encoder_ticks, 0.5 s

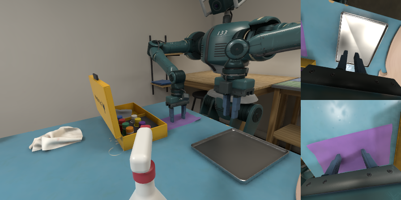R joints 91 0 -117 91 -89 63 -4, 381 54 16, 0 0 -100, 100 7 0, 60. L joints 111 77 -120 126 -92 80 -129, 350 325 126, 0 1 -100, -5 100 1, 20. Torso joints 450. Base. Camera 792 668 338, -38 -88 -29, -91 41 -6
3081,2053,715,3080,1030,2762,2003,60,3311,2922,688,3476,1000,2962,577,20,450,0,0,2048

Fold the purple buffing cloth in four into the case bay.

3078,2051,713,3077,1027,2760,2004,54,3311,2922,688,3475,1000,2962,576,20,450,0,0,2048
